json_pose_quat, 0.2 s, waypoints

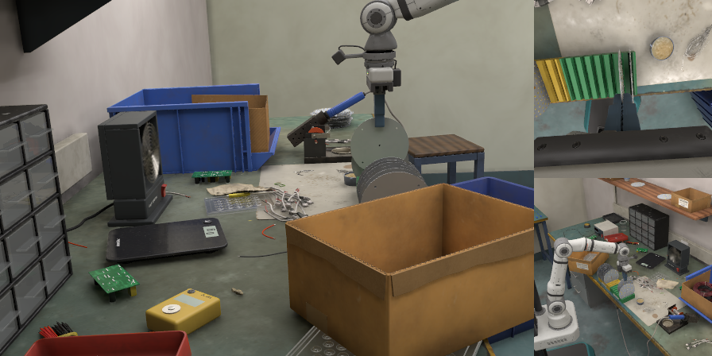R 534 19 932, 1 -1 -100, 30 -95 2, 1. Camera 250 1390 1201, 36 -89 -27, -93 -36 -5
{"arm": {"position": [0.534, 0.019, 0.932], "rotation": [0.007, 0.989, 0.150, 0.002], "gripper": 0.001}}

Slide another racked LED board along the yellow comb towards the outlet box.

{"arm": {"position": [0.533, 0.019, 0.930], "gripper": 0.000}}
